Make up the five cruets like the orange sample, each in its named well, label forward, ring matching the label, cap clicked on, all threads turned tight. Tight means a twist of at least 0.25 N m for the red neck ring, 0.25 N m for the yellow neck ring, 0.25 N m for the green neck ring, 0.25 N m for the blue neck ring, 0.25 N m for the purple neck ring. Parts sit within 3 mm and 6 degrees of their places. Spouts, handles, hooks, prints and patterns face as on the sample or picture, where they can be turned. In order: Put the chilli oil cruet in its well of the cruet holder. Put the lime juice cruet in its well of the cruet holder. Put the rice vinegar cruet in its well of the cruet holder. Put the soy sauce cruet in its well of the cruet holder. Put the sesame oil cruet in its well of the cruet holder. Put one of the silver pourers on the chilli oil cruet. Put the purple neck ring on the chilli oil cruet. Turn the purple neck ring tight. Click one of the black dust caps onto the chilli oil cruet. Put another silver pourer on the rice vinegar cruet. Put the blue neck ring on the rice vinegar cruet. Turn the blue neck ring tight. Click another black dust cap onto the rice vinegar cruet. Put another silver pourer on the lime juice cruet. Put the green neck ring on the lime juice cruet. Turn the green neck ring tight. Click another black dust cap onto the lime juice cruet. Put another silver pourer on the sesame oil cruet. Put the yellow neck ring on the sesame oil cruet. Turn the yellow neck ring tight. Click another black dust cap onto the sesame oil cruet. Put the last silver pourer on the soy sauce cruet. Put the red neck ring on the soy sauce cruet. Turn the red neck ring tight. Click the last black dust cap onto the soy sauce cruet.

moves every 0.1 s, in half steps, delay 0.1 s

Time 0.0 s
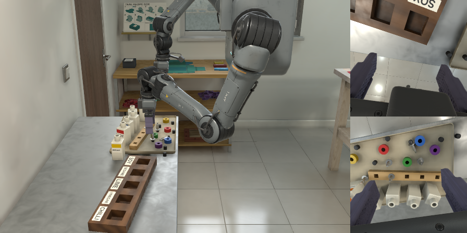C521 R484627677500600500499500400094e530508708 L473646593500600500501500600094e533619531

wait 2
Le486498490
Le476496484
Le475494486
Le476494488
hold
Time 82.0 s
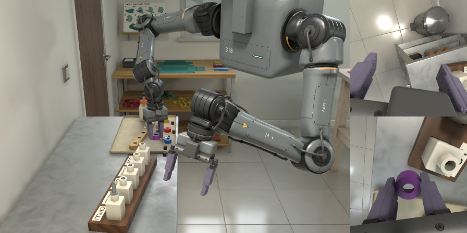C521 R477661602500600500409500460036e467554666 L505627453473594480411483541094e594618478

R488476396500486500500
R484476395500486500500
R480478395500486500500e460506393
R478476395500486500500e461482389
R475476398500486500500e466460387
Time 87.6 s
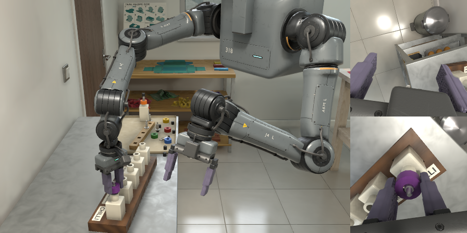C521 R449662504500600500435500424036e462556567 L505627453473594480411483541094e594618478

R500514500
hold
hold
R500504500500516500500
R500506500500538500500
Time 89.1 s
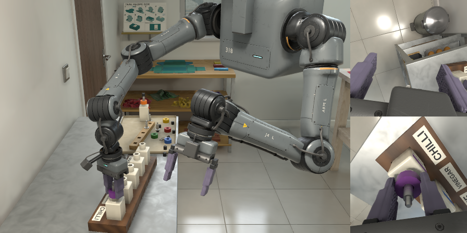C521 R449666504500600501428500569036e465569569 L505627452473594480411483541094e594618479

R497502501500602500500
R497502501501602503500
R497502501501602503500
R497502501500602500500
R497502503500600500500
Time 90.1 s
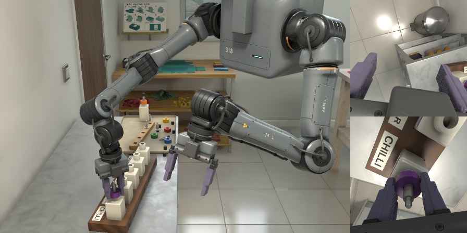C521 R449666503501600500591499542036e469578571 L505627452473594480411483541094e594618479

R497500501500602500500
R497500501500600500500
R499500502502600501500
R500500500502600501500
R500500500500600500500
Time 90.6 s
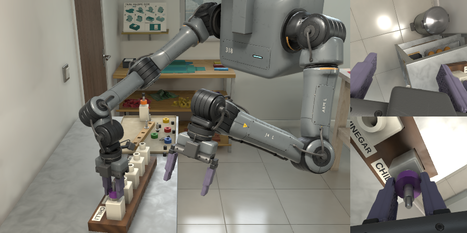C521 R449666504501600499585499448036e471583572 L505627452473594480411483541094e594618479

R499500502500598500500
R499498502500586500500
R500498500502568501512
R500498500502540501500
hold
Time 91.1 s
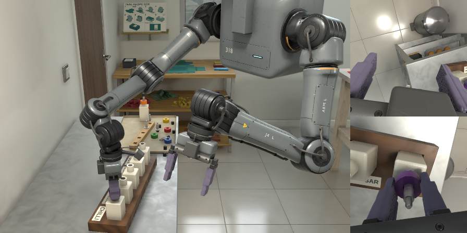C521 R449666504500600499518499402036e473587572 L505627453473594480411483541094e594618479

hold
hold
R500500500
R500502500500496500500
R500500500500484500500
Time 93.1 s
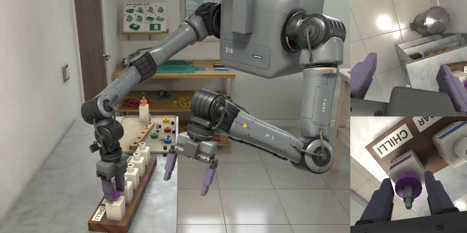C521 R449666504500600500542500591048e468576570 L505627453473594480411483541094e594618479

R500498500500392500500
R500500500500392500500
R500500500500394500500
R500500500500392500500
R500500500500392500500
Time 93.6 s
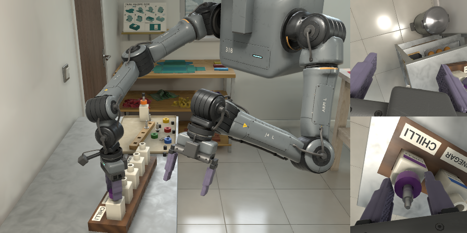C521 R449666504500600500443499582048e466570569 L505627453473594480411483541094e594617479

R498500499500396500500
R500500500500408500500
R500500500500426500500
R500500500500458500500
hold
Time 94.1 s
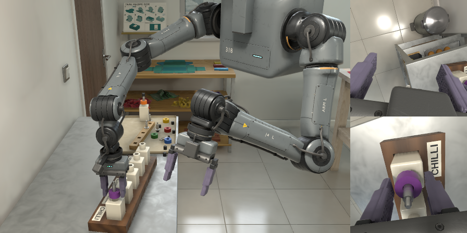C521 R449666504499600500400499505048e464565568 L505627453473594480411483541094e594617479

hold
R500500500500502500460
R499500502500500500460
R500500500500500500460
R500500500
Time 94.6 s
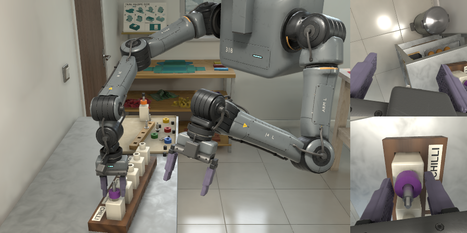C521 R449666504499600500400499499048e464565568 L505627452473594480411483541094e594617479

hold
R500500500500500500462
hold
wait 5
R500504500500516500500
R500506500500536500500
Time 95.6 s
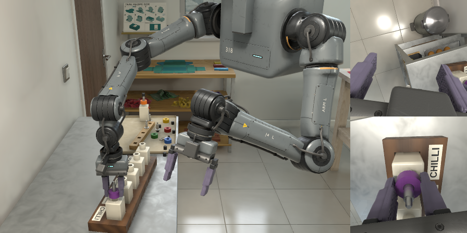C521 R449666504499600500400499500036e464565568 L505627453473594480411483541094e594617479

R500506500500564500500
R500506500500588500500
R499506502500598500500
R499506502498600499500
R499506502498602499500
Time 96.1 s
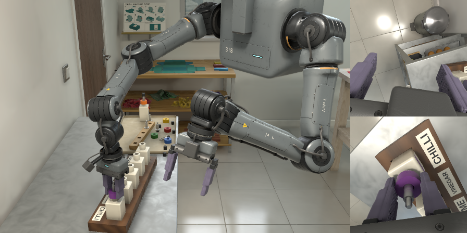C521 R449666504499600501420499560036e466569568 L505627452473594480411483541094e594617479

R499506502500602500500
R500504500500602500500
R499504502500600500500
R499504502500600500500
R499504502500600500500
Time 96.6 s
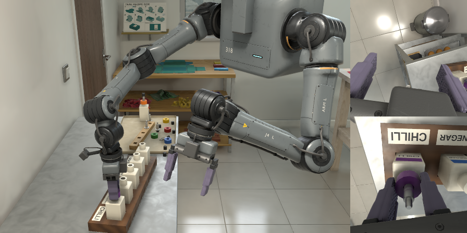C521 R449666504500600501504499600036e467574569 L505627452473594480411483541094e594617479

R499504502500602500500
R497504501500602500500
R497504501499600502500
R499504502499600502500
R497504501500600500500
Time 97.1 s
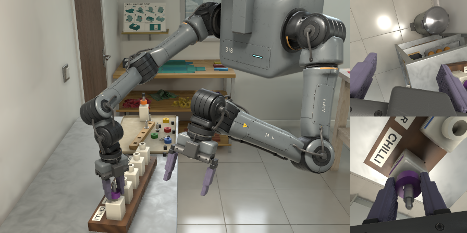C521 R449666503501600500584499555036e469578570 L505627452473594480411483541094e594617479

R497502501500602500500
R497502501499602502500
R497502501499600502500
R497502501500600500500
R497502501502600501500
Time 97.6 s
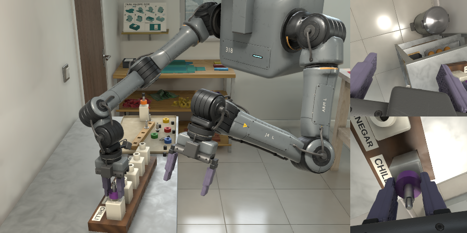C521 R449666503501600499593499463036e471582571 L505627453473594480411483541094e594617479

R497502501501600503500
R499502502499596502500
R499502502500584500500
R497502501500568500512
R500500500502540501500
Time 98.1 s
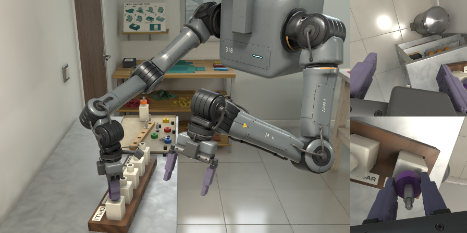C521 R449667504500600499528499404036e474586572 L505627453473594480411483541094e594617479

hold
hold
R499500502
hold
R500500500500496500500
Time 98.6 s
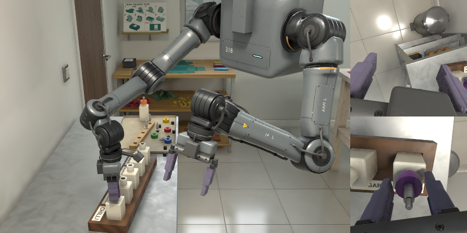C521 R449667504500600500511500401048e474587572 L505627453473594480411483541094e594617479

R500500500500484500500
R500500500500466500500
R501498498500434500500
R501498498500406500500
R500500500500394500500
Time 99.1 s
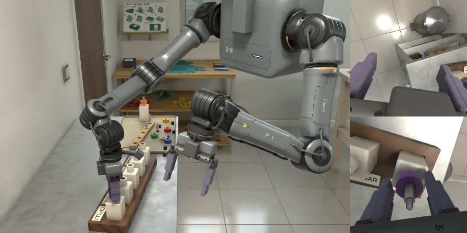C521 R449667504500600500539500408048e473586572 L505627453473594480411483541094e594617479

R499500502500392500500
R500500500500392500500
R500500500500392500500
R500500500500394500500
R500500500500394500500
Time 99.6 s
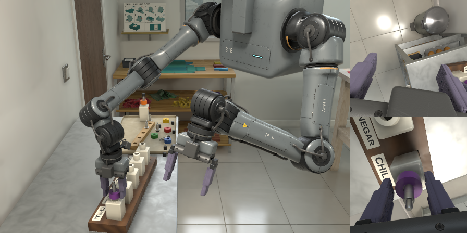C521 R449667504500600500599500486048e471582572 L505627452473594480411483541094e594617479

R500500500500392500500
R500498500500392500500
R500500500500392500500
R500500500500392500500
R500500500500394500500e490478493
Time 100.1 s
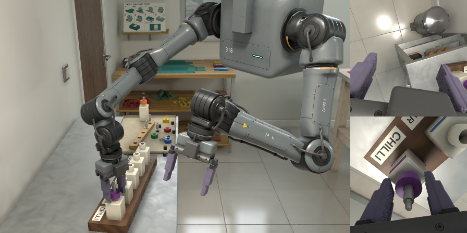C521 R449666504500600500562500579048e468578571 L505627453473594480411483541094e594617479

R498500499500394500500
R500500500500392500500
R502500501500392500500
R500498500500394500500
R498500499500394500500
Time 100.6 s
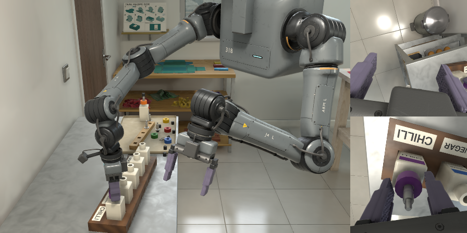C521 R449667504500600500464500593048e466572569 L505627453473594480411483541094e594618479

R500500500500392500500
R500500500500394500500
R500500500500408500500
R500500500500428500500
R500500500500460500500
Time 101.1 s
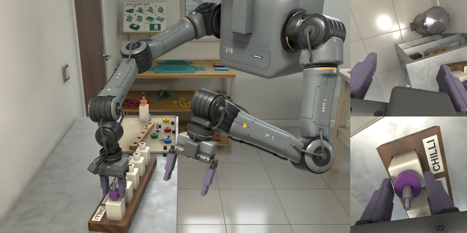C521 R449667504500600500402499521048e465567568 L505627453473594480411483541094e594618479

R500498500500488500500
hold
R500500500500500500460
R500502500500500500460
R500500500500500500460
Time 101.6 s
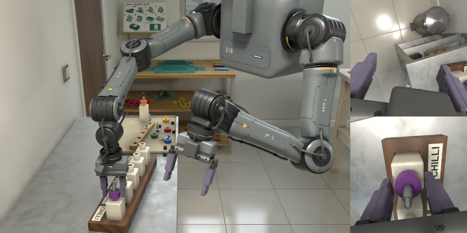C521 R449666504499600500400499503048e464566568 L505627453473594480411483541094e594618479

hold
R500500500500500500460
R500500500500502500490
R500500500500502500490
R500500500500500500490
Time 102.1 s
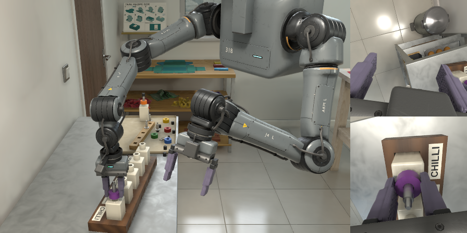C521 R449666504500600500400499503036e465566568 L505627453473594480411483541094e594618479

hold
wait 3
R500504500500516500500
R500506500500538500500
R500506500500568500500
R500506500500594500500
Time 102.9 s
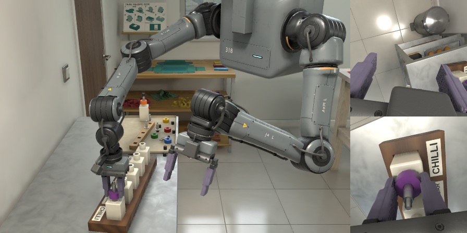C521 R449666504500600501403499524036e465567568 L505627453473594480411483541094e594618479

R497506501500606500500
R497506501500610500500
R499504504500612500500
R499504504500614500500
R497504501500614500500
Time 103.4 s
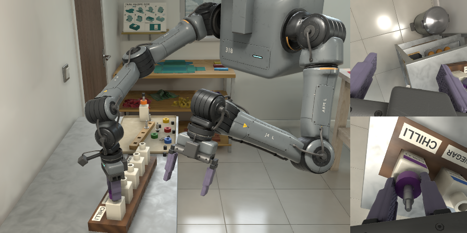C521 R449667503500600500466500594036e466572569 L505627452473594480411483541094e594618479

R497504503502614501500
R499502502502614501500
R501502503500612500490
R502502501500612500490
R500502500502612501490
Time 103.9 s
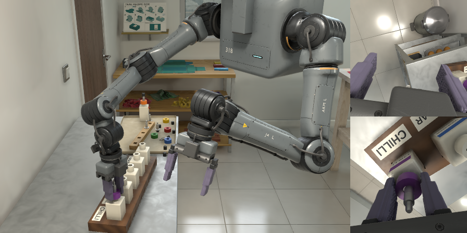C521 R449667504500600500564500576037e468577570 L505627453473594480411483541094e594618479

R500502500500612500500
R501502498500612500500
R498502499500610500500
R498502499500612500500
R498500499500612500500
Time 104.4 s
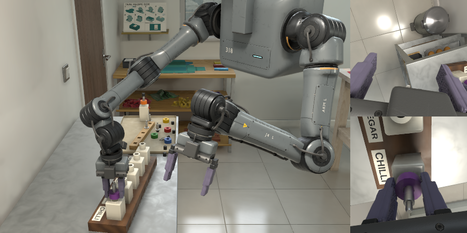C521 R449667504500600500599500483036e470582571 L505627452473594480411483541094e594618479

R498500499500612500500
R496500501500614500500
R496500501500608500500
R497500501500596500500
R499500502500578500500
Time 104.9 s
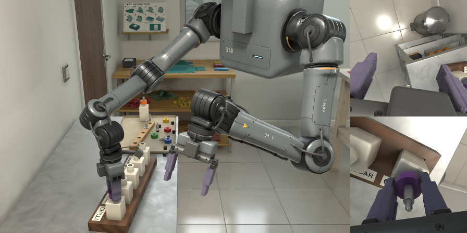C521 R449667503500600499537499407036e473586572 L505627452473594480411483541094e594618479

R499502502500544500490
R497502501500516500490
R497502501500506500490
hold
hold
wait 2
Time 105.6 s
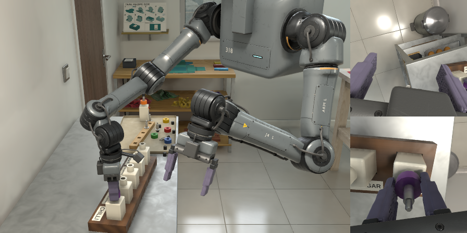C521 R449667503500600499512499401036e474587572 L505627452473594480411483541094e594618479

hold
R497502501499502502515
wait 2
R497502501500502500500
R502500501
hold
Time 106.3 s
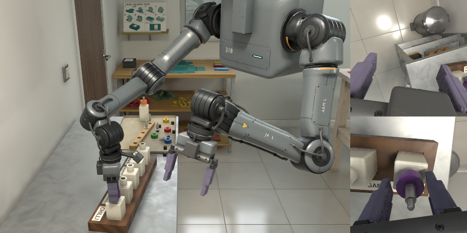C521 R448667504500600500511500401051e474588572 L505627453473594480411483541094e594618479

hold
hold
R500490500
R498480499500498500500
R497472489497496501500e478468497
R502472488497494501500e459442498
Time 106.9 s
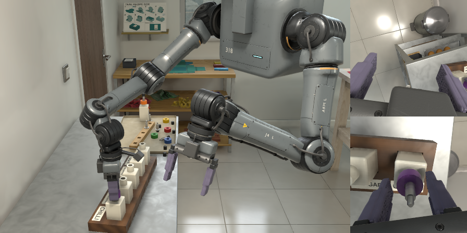C521 R449665504500600499511499401051e474587572 L505627453473594480411483541094e594618479

R499466504502494501500e455434503
R498440512503488499500e451424508
R500416513501484498484e449412518
R501414523501482498500e451414531
R503430543503480499500e455424543
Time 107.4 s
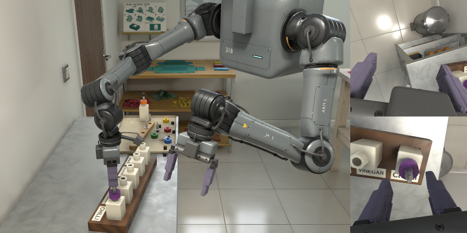C521 R449651504499600499521499402051e461568574 L505627452473594480411483541094e594618479

R503452564503480499500e458436562
R504472583501480498500e459446577
R505492598500476500500e464444589
R507506605500472500500e472454596
R507516607501472498500e482482597
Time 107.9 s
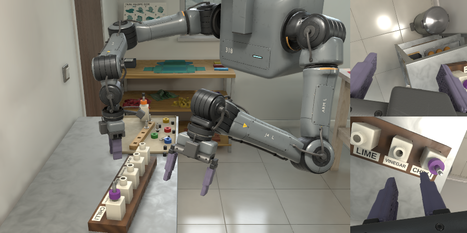C521 R449639523499600500540500408035e450550593 L505627453473594480411483541094e594618479

R507524607501472498500e491500598
R507526605501472498500e498504596
R510526604500472500500e504504595
R514526605500472500500e510500597
R516526603500472500500
